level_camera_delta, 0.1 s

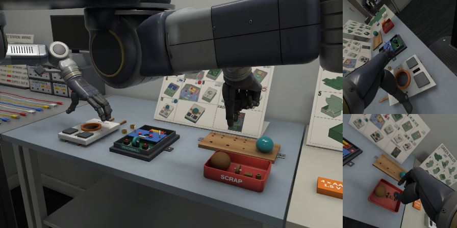R 152 228 645, 0 100 0, 48 0 88, 12, tips 15 28 124, 15 66 126, 6 44 74, -10 40 66, -21 39 59. L -288 316 891, 0 100 0, -88 0 47, 96, tips 14 35 108, 21 -129 107, 4 -129 109, -14 -122 109, -31 -116 93. Base. Camera 382, 0 32 95, 100 0 0

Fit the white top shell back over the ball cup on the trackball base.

R500500500500500500499t500500500i500500500m500500500r500500500l500500500 Lt502501498i500499499m500499499r502491495l500491491 B500500500
